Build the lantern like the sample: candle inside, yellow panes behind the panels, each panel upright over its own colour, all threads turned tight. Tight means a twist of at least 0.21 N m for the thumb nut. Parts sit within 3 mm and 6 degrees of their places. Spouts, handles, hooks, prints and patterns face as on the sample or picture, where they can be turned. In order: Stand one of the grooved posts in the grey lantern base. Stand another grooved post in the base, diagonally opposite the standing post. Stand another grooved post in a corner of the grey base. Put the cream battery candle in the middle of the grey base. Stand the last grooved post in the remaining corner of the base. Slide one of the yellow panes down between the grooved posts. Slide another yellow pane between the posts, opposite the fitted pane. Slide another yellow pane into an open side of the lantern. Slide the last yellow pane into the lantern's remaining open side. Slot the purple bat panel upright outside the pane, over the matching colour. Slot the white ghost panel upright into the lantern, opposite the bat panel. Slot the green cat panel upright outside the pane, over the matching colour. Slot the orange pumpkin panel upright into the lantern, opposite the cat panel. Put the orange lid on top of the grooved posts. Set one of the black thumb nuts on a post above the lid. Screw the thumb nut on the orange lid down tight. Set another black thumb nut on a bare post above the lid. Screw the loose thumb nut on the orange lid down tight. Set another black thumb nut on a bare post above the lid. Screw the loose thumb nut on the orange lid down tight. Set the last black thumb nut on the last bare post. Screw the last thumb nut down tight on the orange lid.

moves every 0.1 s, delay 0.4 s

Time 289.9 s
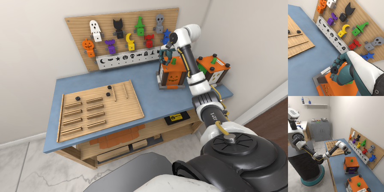C551 R537604404500600500441500581020t514527624i524562625m506561625r490542556l478542551e567595319 E471549

R499503498
R499501499
R500500499
hold
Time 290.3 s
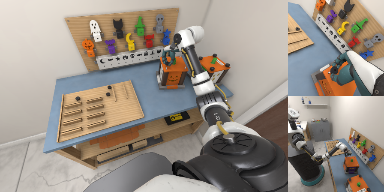C551 R539607405500600500441501581020t514527624i524562625m506561625r490542556l478542551e570595317 E471549

hold
hold
R500499498500500501500t502509498i499494498m500496499r500501500
R500501498499500502500
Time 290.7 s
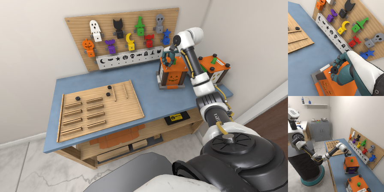C551 R539608405500600500441500581020t514527624i524562625m506561625r490542556l478542551e570596317 E471549

R501503498499500503500
R501504498499500503500
R500503498
R499501499500500502500
R499502499
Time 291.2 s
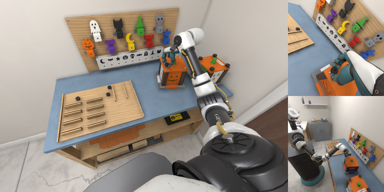C551 R539609405498600499441500581020t515527624i524562625m506561625r490543556l478542551e571596316 E471549

R500503499
R500503498
R499504498
R499504498
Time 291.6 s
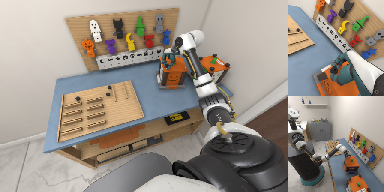C551 R539611405495600498441498581020t515527624i524562625m506561625r490543556l478542551e572596316 E471549

R499504498
hold
R500500498
Rt501512497i498493498m500495498
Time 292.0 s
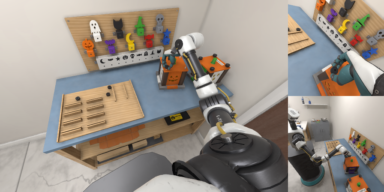C551 R539614405495600498441498581020t515527624i524562625m506561625r490543556l478542551e573597315 E471549

Rt501513497i498492498
Rt501514497m500494498
R500500498499511499500
R500500498499525499500
R500500498500537500500
R500500498500545500500
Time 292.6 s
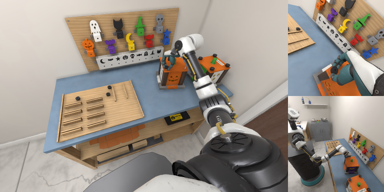C551 R539614405495600499441498581020t515527624i523562625m506561625r490543556l478542551e573597315 E471549

R500500498500549500500
R500500498500550500500
R500500498500550499500
R499500498499548499500
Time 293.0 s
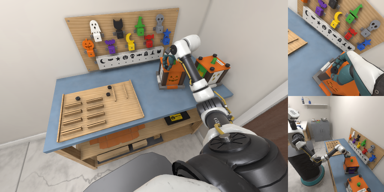C551 R539614405495600500476499597019t514527624i523562625m506561625r490543556l478542551e566603313 E471549

R499500498499534499500
R499499498500515499500t504513496i499492497m500494497
hold
hold
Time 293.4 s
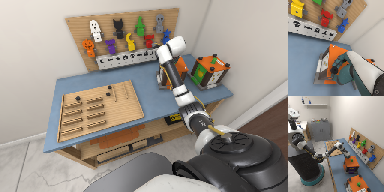C551 R540614405496600504545499590019t513527624i523562625m506561625r490543556l478542551e545608315 E471549

R499499499500495500500t503511498i499493498m500495498
R499499499500486500500t501505499i499497499m500498499
R499499499500470500500t499499500i500501500m500501500
R499499499500456500500t499498500i500503500m500503500
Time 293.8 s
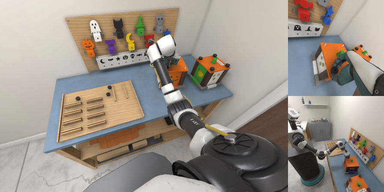C551 R540614405497600504562499578019t514527624i524562625m506561625r490543556l478542551e541607316 E471549

R500499499500448500500t499496500i500504500m500505500
R500499499500446500500t500494500i500508500m500509500r500499502l500499503
R499497499500447501500t501496500m500508500r500498506
R499496499500447501500t501500500i500504500m500504500r500499505l501498506
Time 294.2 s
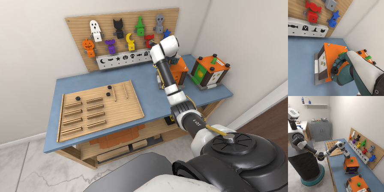C551 R540614405496600503537499593022t514526624i523563625m506562625r490543556l478542551e553608314 E471549

R500496499501448501500
R500497499501451501500r500500502l500500503
R500497500500453501500r500500502l500500502
R499497500500457501500t501500500r500500502l500500502
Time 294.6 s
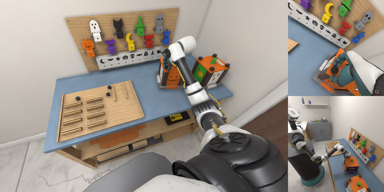C551 R539615405496600498462500593036t514521624i524571625m506571625r490541560l478541554e571599314 E471549

R498497499501464501500r500500502
R498497498501478500500
Rr500499501
Rr500499501
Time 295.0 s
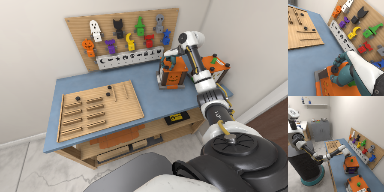C551 R539615405497600496412499547034t514522624i524571625m506571625r490541563l478540558e565589323 E471549

hold
R500498498500500500500
R500498498r500500501l501498499
Rl500499498
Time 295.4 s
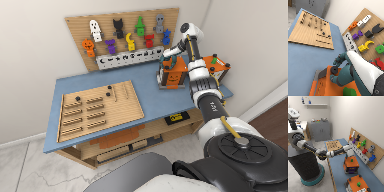C551 R539615405498600496403499522034t515522624i524571625m506571625r490541565l479540559e560584327 E471549

hold
Rl500500497
hold
hold
Rl501499499
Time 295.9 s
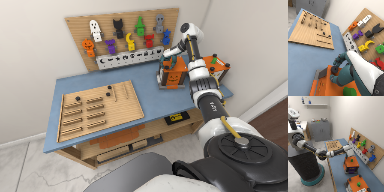C551 R539615405498600495403499522034t515522624i524571625m506571625r490540566l478538557e560584327 E471549

hold
hold
Rl500500499
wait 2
R494498499503500498500
R488499498505500497500
R486499492
R487498488
R485498490
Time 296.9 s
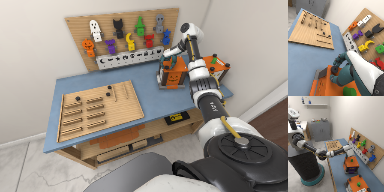C551 R539615405498600496403499522034t515522624i524571625m506571625r490540566l479538554e560585327 E471549

R482498496t502506500
R482498503
R484498509
R492498514
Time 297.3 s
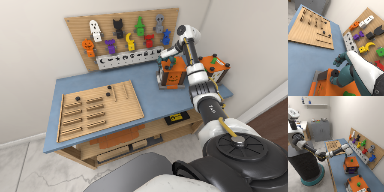C551 R535615402501600500403501522040t514516625i524571625m506571625r490540566l479538554e560590324 E471549

R499499516
R508499514
R514499510
R518499502
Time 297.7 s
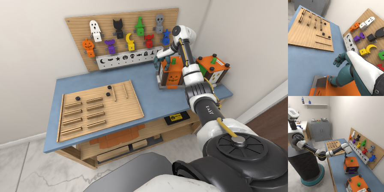C551 R529615405500600499403500523037t522519625i524571625m506571625r490540566l479538554e554588328 E471549

R518499495
R515499487
R509498483
R502498480
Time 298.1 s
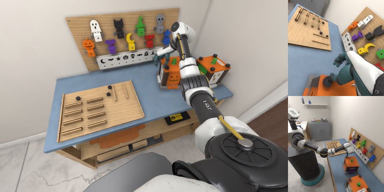C551 R532615410500600500403500522028t516528624i524571625m506571625r490540566l479538554e553582330 E471549

R494498481
R487499485
R482499492
R481499500
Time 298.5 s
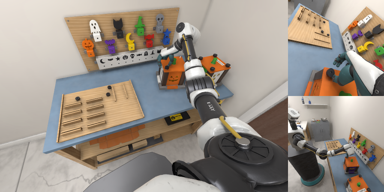C551 R536615406500600500402500522034t508522624i524571625m506571625r490540566l479538554e559587326 E471549

R483498508
R490498513
R497498516
R505498515
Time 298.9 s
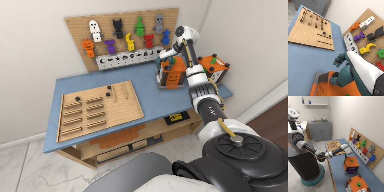C551 R532615402501600500403501522041t516515625i524571625m506571625r490540566l479538554e558590325 E471549

R511499511
R516499505
R519499498
R517499490
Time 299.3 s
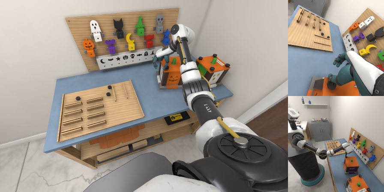C551 R529614408500600499403500523031t520525624i524571625m506571625r490540566l479538554e552585329 E471549

R512499484
R504499481
R497499480
R489498484
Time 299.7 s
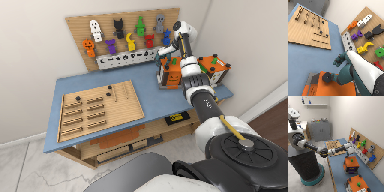C551 R535615409500600500403500522028t513528624i524571625m506571625r490540566l479538554e555583329 E471549

R484498489
R481498497
R482499504
R486499511
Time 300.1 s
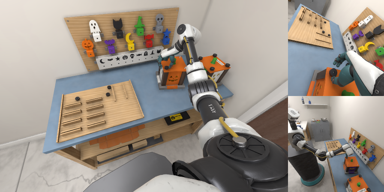C551 R536615403501600500403501522039t510518625i524571625m506571625r490540566l479538554e560589324 E471549

R494498515
R502498516
R509499513
R515499507
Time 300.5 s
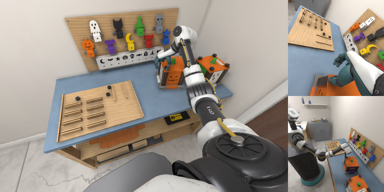C551 R530615403500600500403501522039t520517625i524571625m506571625r490540566l479538554e555589327 E471549

R518499501
R518499493
R514499486
R507499482
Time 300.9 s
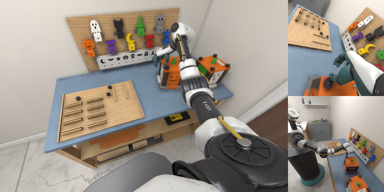C551 R531615409500600500403500522029t517528624i524571625m506571625r490540566l479538554e552583330 E471549

R500499481
R492498482
R486498486
R482498494
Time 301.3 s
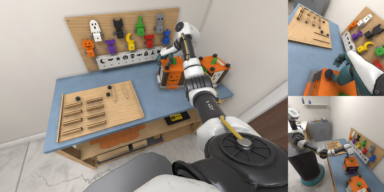C551 R536615407500600500403500522032t509525624i524571625m506571625r490540566l479538554e558586327 E471549

R481498502
R484499509
R490499514
R498498515
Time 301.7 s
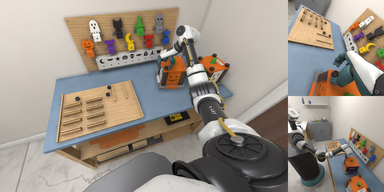C551 R533615402501600500403501522041t514515625i524571625m506571625r490540566l479538554e560590324 E471549

R506498515
R513499510
R517499504
R518498496
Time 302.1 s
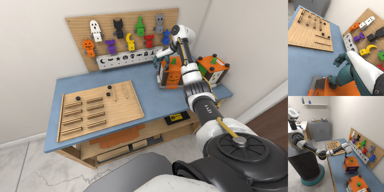C551 R529615406500600499403500523034t521523625i524571625m506571625r490540566l479538554e553587329 E471549

R517498489
R516499486
R514499487
R508499488
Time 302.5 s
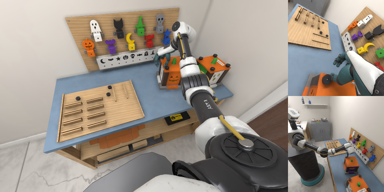C551 R533615410500600500403500522028t514528624i524571625m506571625r490540566l479538554e553582330 E471549

R502500490
R500500494
hold
hold
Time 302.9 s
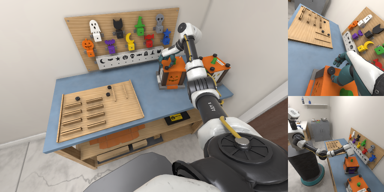C551 R539615406500600500403500522033t514523624i524571625m506571625r490540566l479538554e560586326 E471549

R499498498500501500500t500505500i500496500m500496500l500501505
R499498498500503500500
R500498498501509500500t500505500i500496500m500496500
R500498498501516500500t500500499i500496500m500496500
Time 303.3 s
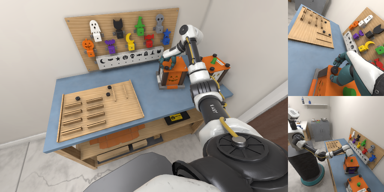C551 R539615404500600500403500522034t515523624i524571625m506571625r490540566l479538554e561587326 E471549

R500498498500529500500i500496500m500496500
R499498498500541500500t500499500i500496500m500496500
R499499498500549500500i500501500m500496500
R500498499500550500500t500502500i500499500m500499500
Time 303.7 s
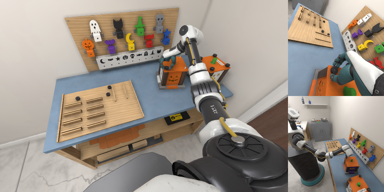C551 R539615404500600500405500531026t515526625i523567625m506567625r490540566l479538559e565590323 E471549

R499498499500551501500t501512497i499494498m500496498r500500498l500501499
R499498499500553500500t502520494i499490497m500492496r500500497l501500497
R499498499500554500500t503522493i499490497m499490496l501500497
R499498499500555500500t504522493i498489497m499489496r500500497l501500497
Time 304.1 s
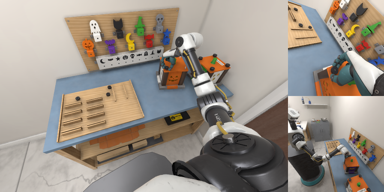C551 R539615404501600500439501579024t515525624i524565625m506564625r490540566l479539559e570599314 E471549

R499498499500555499500t504522493r500500497
R499498499499555499500t504523493r500500497l500500498
R499498498499554499500r500500497l500500498
R499498498499555499500
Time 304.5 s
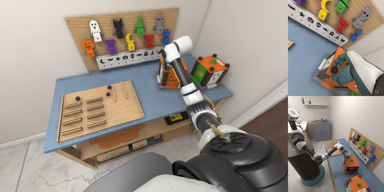C551 R539615405499600500509500600019t514528624i524562625m506563625r490540564l479539556e553607314 E471549

R499498498499553499500m500488495r500501497l500501498
R499497498500551500500
R499497498500538500500
R499497497500520500500t509522493r499501498l500501499
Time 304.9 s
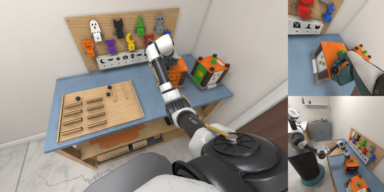C551 R540615405499600500577500564019t513528624i523561625m506563625r491540560l479539554e532602319 E471549

hold
Rt512522493m499486494r499501499l500501499
hold
R498497498499497500500t506511497i499495498m499493497
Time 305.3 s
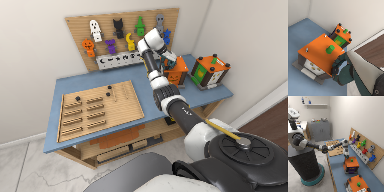C551 R540615404500600500600500507018t509529623i524561625m507564625r491541558l479540552e524590326 E471549

R498497498499492500500t499500500i500499500m500500501
R499498498500481501500t499498500i500502500m500502500
R499498498500466501500t499496500i500504500m500504500
R499498498500455500500t500495500i499506500m500505499r500500502l500499502
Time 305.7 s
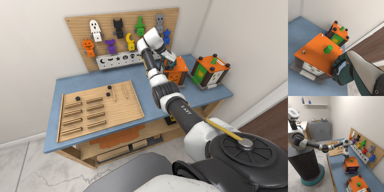C551 R540615404500600500600500506019t511529624i524561625m507564625r490542556l478541551e524590326 E471549

R500498498500452500500t503496501i499506500l500499503
R500498499500452500500t504499501i500504500m500501500r500499506l501497504
R500498499500451500500r500499503l501499505
R500498499500451500500t502501500
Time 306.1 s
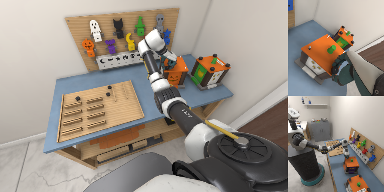C551 R539615404500600500591500540026t510525624i524565625m506568626r490542556l478541551e530601320 E471549

R500498499500451500500r500500502l500501503
R499498498500462501500l500500502
R499498498500480501500r500500502
Rr500500502l501500501
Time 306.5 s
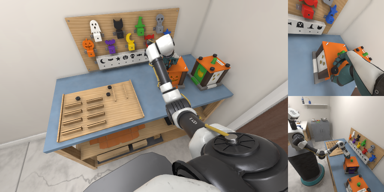C551 R539615404501600499544500590032t514523625i524570625m507570626r490541561l479539556e547608315 E471549

Rr500500502
hold
Rr500499501
Rr500499501
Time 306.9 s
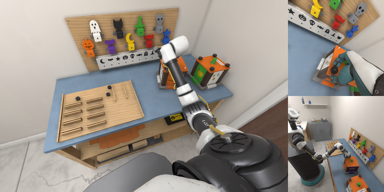C551 R539615404500600500501500600031t515524624i524570625m507570626r490541564l478539559e557606313 E471549

R501498499
hold
hold
hold
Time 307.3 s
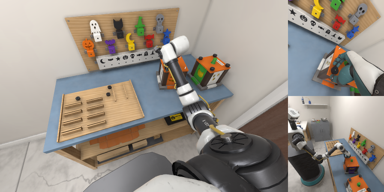C551 R539615404500600499502501600031t515524624i524570625m507570626r490540565l479539559e558606313 E471549

Rt500505500i500495500m500494500
hold
R499498498t500505500i500495500m500494500
Rt501500500i500495500m500494500
Rt500499500i500495500m500499500
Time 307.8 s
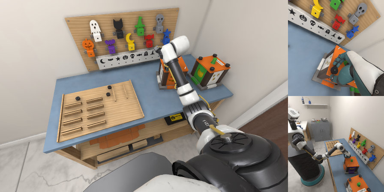C551 R539615405500600499502501600029t515525624i524569625m507568626r490540566l479539559e558606313 E471549

Rt501506498i499498499m500497498
Rt501517496i499495498m499493497r500501498l500500498
Rt502524493i498492497m499489495r500500497
R499498499501503500500t502518495i499493498m500491497r500500497l501500497
R499498499501508500500m500491496r500500497
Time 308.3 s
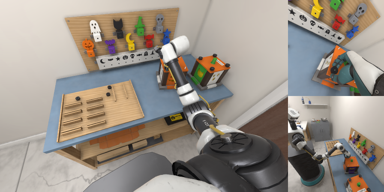C551 R539615404500600500502500600022t515526625i524563626m507563626r490540566l479539559e558606313 E471549

R499498499500516500500i499492498r500500497l501501498
R499498499500523500500t503519494i499491497m499490496r500500497l500500498
R499498499500528500500t504521493i498491497m499489495r500500497l500500498
R500498499500530500500t507524492i498490497m499488495l500500498
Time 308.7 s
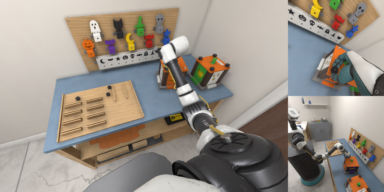C551 R539615405500600500507500600019t514529624i524564625m507563626r490540562l479539556e556607313 E471549

R500498499500530500500r500501497l500501498
R500498499500530499500t512523492i498492497m499487494l500501498
R500498498500526499500t513524492
R500498498500519499500
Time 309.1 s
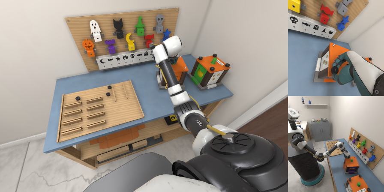C551 R539615405499600500542500591018t508530624i524562625m506563626r490540559l479540554e545608315 E471549

R500498498500512500500t514523492i498491497r500501499l500501499
R500497498500510500500
R500497499500510500500
R500498499500511500500t515524492r499502499
